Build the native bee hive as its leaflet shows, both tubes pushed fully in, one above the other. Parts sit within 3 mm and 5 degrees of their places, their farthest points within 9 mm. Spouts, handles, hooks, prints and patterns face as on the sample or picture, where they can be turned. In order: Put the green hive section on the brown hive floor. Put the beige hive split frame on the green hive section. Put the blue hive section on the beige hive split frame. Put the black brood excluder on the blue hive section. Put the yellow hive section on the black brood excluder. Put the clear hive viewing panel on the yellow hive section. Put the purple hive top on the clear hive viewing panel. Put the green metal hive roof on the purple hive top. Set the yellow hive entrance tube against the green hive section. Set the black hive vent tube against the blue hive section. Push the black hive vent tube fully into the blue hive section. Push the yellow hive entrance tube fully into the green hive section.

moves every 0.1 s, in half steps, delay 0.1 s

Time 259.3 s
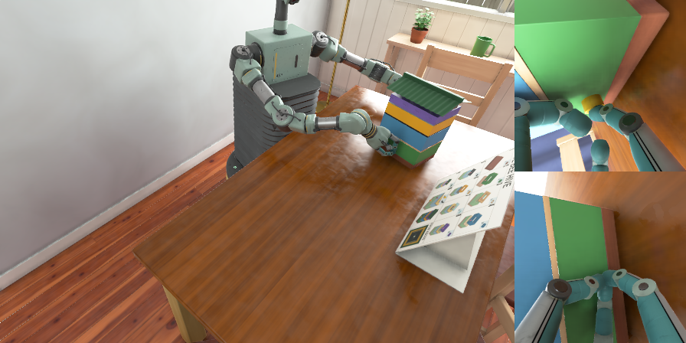C543 R643691494581558508442576530000t500498642i508506646m497508645e531670515 L680692521471538412473585546012t500495643i516491609m484491608e663671634

R485500494t500475505m479508503 L507488505t500521510
R471494484t500471507m478508504 L516492512t500519508
R454478477t500473505m482505503 L530490526t500517506
R436452468t500480503m487501501e455492471 L547478541502502500500t500512504
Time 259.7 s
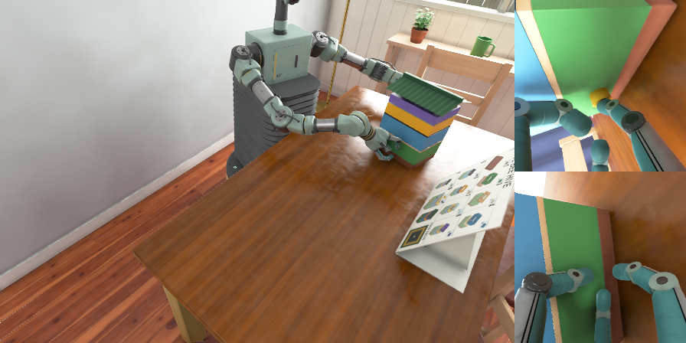C543 R641692493581558509442576530039t500473645i523514647m477516646e528671514 L682689521469537413474585546015t500508651i516491609m484491608e663670633

R423424462t500496501m499498500 L557452552t500500499
R417404461t500508500m504497500 L558428558t500486494
R424406466t500511500 L554418560t500485493
R437418476t500508499 L552418560t500488495
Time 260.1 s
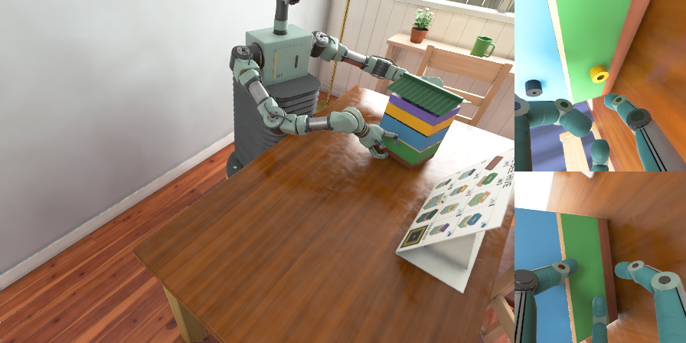C543 R630681487581558509443576529046t500466647i524514647m473515647e519667507 L691683529468538413474585546015t500508650i516491609m484491608e665664635

R457442485 L545428554
Rm501500500 L535440543
L523458529
R494494499 L511474517
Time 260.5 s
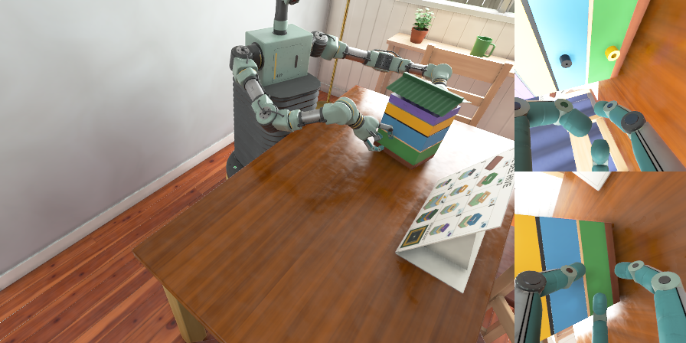C543 R624672484581558509442576529041t500472646i524514647m475514647e515663505 L699671538468538413474585546009t500500647i516491609m484491608e667657637

hold
hold
hold
hold
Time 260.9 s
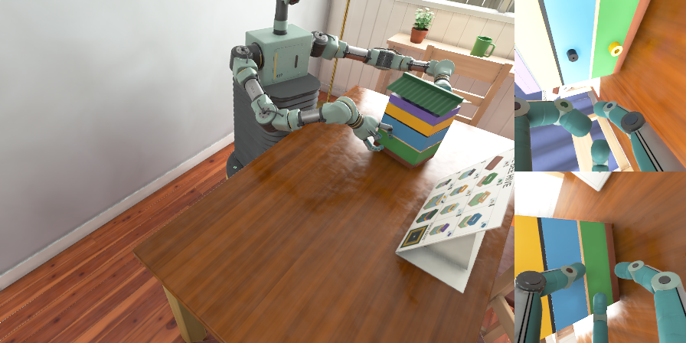C543 R623672484581558510442576529041t500472646i524514647m475514647e515663505 L700670539468538413474585546009t500500647i516491609m484491608e667656637

Lt500504501i501499503m499499504
Lt500524507i508495520m492495521
Lt500549508i529483537m471483537
Lt500568501i543475534m457475534
Lt500559493i546473517m454474517
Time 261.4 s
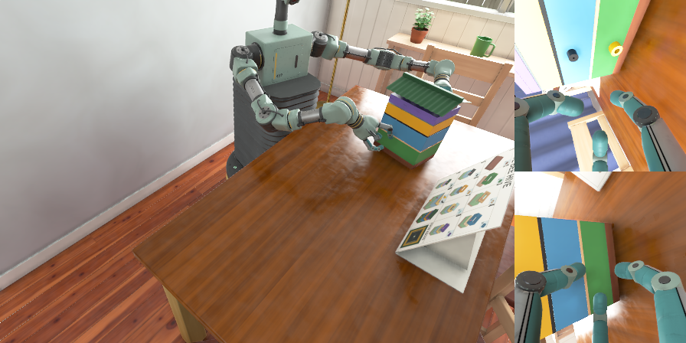C543 R623672484581558510442576529041t500472646i524514647m475514647e515663505 L700670539468538413474585546077t500546655i540477644m460476644e667656637

Li530483503m470483503
Li515491498m485492498
Lt500505498i505497499m495497499
hold
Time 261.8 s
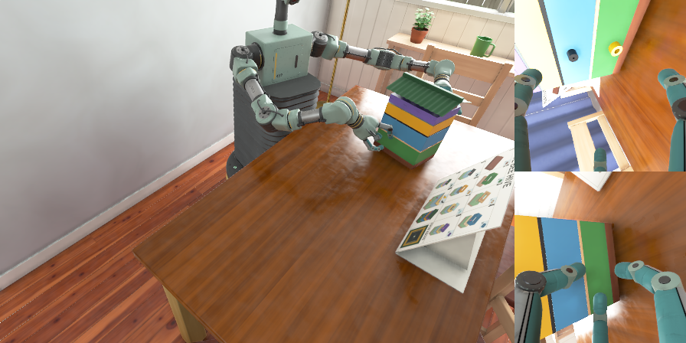C543 R623672484581558510442576529041t500472646i524514647m475514647e515663505 L700670539468538413474585546142t500581647i571459647m430459647e667656637

hold
hold
hold
hold
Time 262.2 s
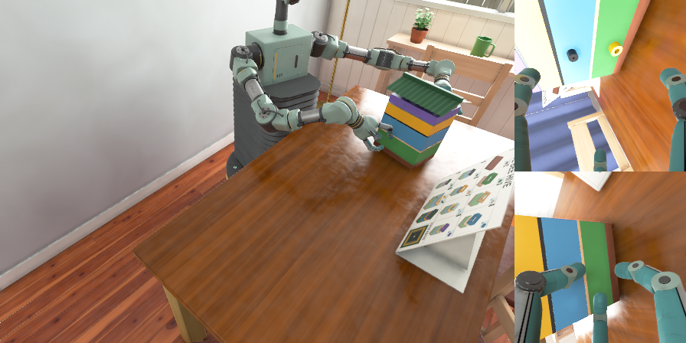C543 R623672484581558510442576529041t500472646i524514647m475514647e515663505 L700670539468538413474585546142t500582647i571459647m429459646e667656637

hold
hold
hold
hold
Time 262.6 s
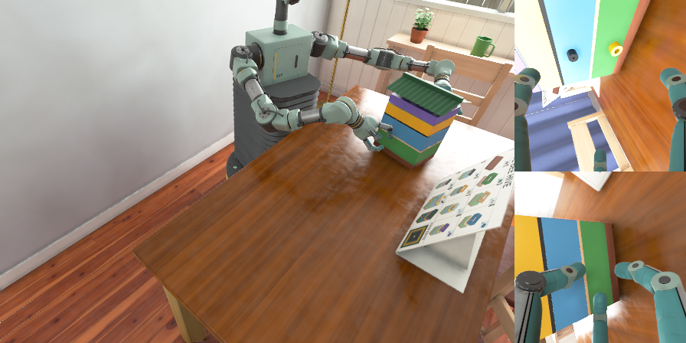C543 R623672484581558510442576529041t500472646i524514647m475514647e515663505 L700670539468538413474585546142t500582647i571459647m429459646e667656637

done
